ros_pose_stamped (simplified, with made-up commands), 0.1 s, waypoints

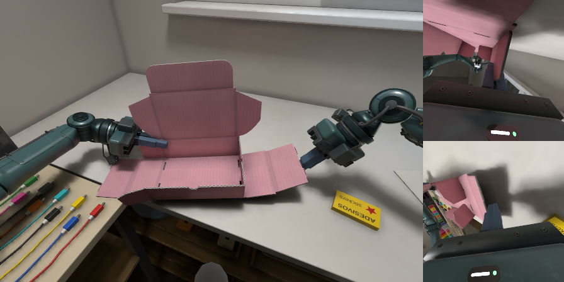R 447 -211 60, 4 58 -81, -3 -81 -58, 0. L 534 130 64, -4 -97 -23, 100 -4 -1, 2. Base. Head 0 40. Camera 114 -1 422, 77 0 -64, 0 -100 0
right_pose: {position: {x: 0.4472, y: -0.2106, z: 0.0601}, orientation: {x: -0.952, y: 0.020, z: -0.012, w: 0.304}}
right_gripper: {position: 0.0000}
left_pose: {position: {x: 0.5340, y: 0.1299, z: 0.0638}, orientation: {x: 0.563, y: 0.544, z: -0.451, w: 0.429}}
left_gripper: {position: 0.0025}
base: {forward: 0.0000, left: 0.0000, turn_left: 0.000}
head: {pan: -0.001, tilt: 0.699}

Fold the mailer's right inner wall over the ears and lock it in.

right_pose: {position: {x: 0.4484, y: -0.1784, z: 0.0944}, orientation: {x: -0.952, y: 0.026, z: -0.014, w: 0.306}}
right_gripper: {position: 0.0140}
left_pose: {position: {x: 0.5340, y: 0.1241, z: 0.0582}, orientation: {x: 0.579, y: 0.559, z: -0.428, w: 0.411}}
left_gripper: {position: 0.0002}
base: {forward: 0.0003, left: 0.0005, turn_left: 0.000}
head: {pan: 0.011, tilt: 0.699}
